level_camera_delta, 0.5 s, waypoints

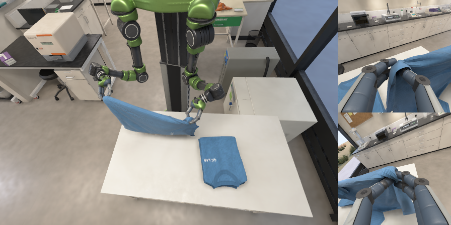R -461 717 617, 13 41 -90, -96 29 0, 0, tips 0 -9 145, 12 5 147, -12 4 146. L 64 782 459, -47 42 -78, -82 11 56, 0, tips 0 4 145, 12 -4 147, -12 -2 146. Base. Camera 1960, -6 83 56, 100 8 0

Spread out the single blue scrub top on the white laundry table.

R501492508499500498500t500530481i500476486m500476486 L500496504500498500500t500470479i500526485m500524485 B500500500
